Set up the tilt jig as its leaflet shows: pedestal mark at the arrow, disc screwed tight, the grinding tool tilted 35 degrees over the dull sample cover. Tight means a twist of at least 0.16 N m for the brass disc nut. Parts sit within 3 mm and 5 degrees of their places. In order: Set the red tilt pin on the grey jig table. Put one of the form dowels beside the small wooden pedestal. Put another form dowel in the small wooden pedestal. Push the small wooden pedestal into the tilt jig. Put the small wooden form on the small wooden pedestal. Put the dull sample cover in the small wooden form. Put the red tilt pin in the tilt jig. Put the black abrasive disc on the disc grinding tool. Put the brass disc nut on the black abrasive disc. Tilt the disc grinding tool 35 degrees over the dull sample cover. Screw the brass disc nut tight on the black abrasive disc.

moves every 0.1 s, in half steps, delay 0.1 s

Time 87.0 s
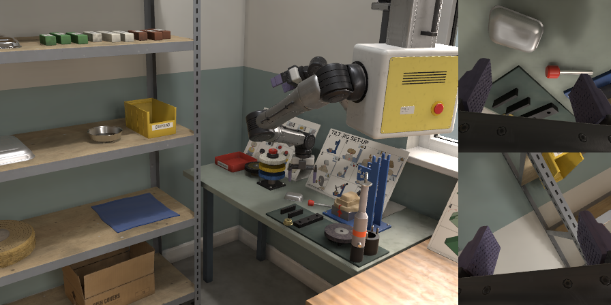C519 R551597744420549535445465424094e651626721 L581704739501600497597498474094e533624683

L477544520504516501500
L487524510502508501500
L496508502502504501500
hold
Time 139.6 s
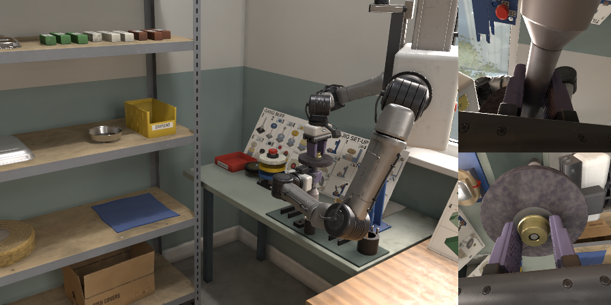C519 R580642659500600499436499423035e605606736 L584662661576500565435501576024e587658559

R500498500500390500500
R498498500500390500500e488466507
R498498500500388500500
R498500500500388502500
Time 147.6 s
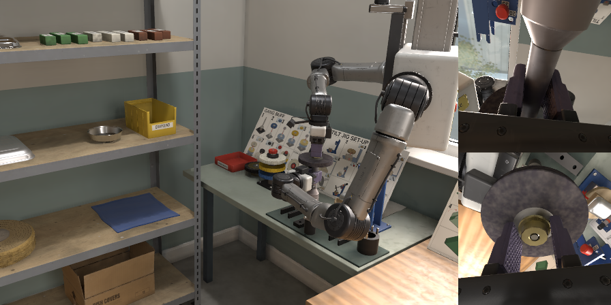C519 R581642659500600499500501600036e597578737 L584662661576500565435501576024e587658560

R498498500500390502500
R498498500498390502487
R498500502500388500500
R498500502500404500500e493474492
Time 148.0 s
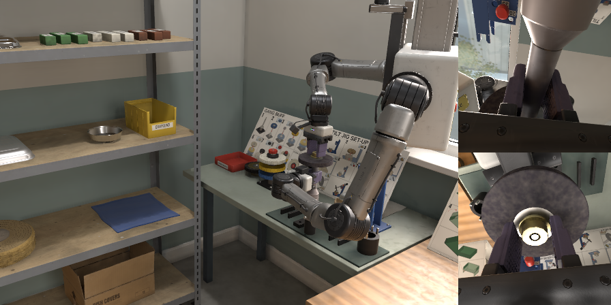C519 R581642659500600499428501569036e596574737 L584662661576500565435501576024e587658560

R500500500500478500500
R500498500500560500500
R500498500500604500500
R498498500500612500500
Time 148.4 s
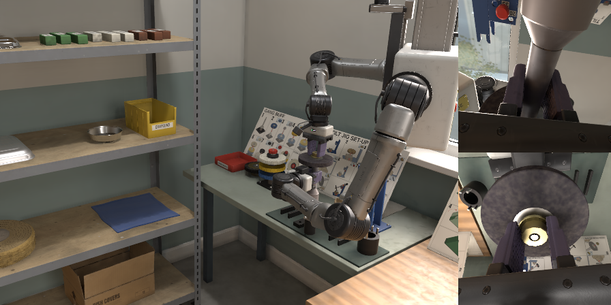C519 R581642659500600499445501583029e596574737 L584661661576500565435501576024e587658560

R498498500500610498500
R498498500500610498500
R500500500500612500500
R500500500500612500500
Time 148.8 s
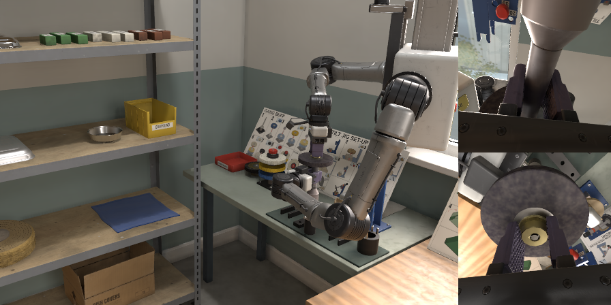C519 R581642659500600499522501598029e597580738 L584661661576500565435501576024e587658560

R498498500500610498500
R498498500500610498500
R498500500500612500500e504518500
R500498500500612500500
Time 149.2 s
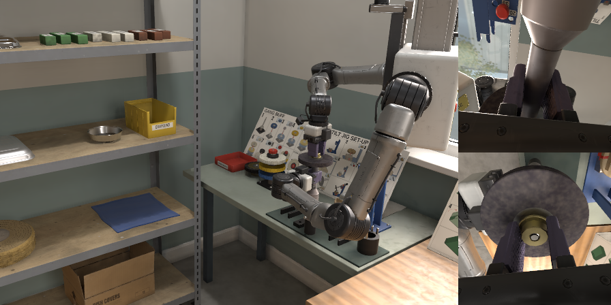C519 R581642659500600499585501552029e599585738 L584662661576500565435501576024e587658560

R498498500500612498500
R498498500500612498500
R498500500500610498500
R498500500500610500500
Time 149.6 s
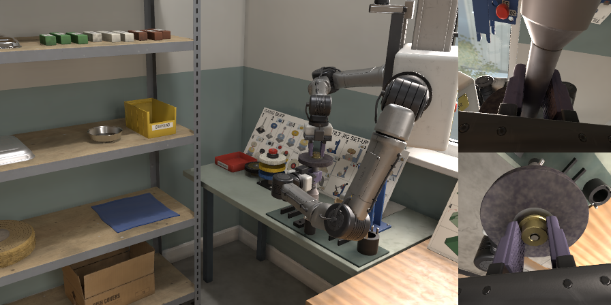C519 R580642659500600499597500474029e600590738 L584661661576500565435501576024e587658560

R500498502500612498500
R500498500500612498500
R498498500500612498500e506522496
R498500500500612500500
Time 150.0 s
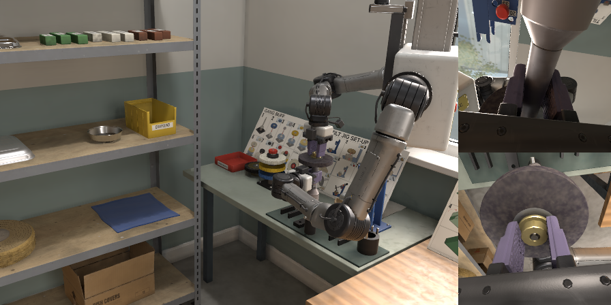C519 R581642659500600499548499412029e602596738 L584661661576500565435501576024e587658560

R498498500500610500500
R500498502500610500500
R498498500500610498500
R498500500500612498500
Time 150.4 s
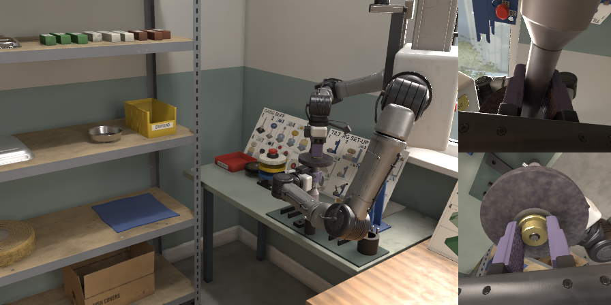C519 R581642659500600499470499405029e604603737 L584661661576500565435501576024e587658560

R498500500500612500500e510528495
R500498502500612500510
R500498502500610500507
R500500500500596500500
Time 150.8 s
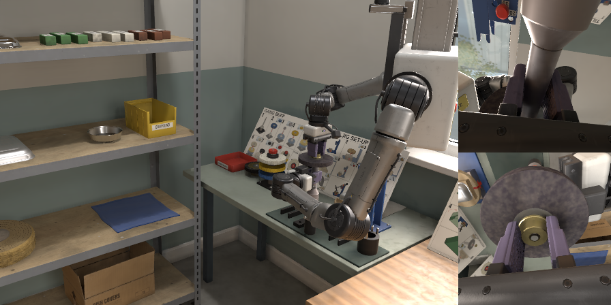C519 R581642659500600499410500456032e607609736 L584662661576500565435501576024e587658560

R500500498500522500500
R498500500500440500500
R498500502500398502500e487460511
R498500502500390502500
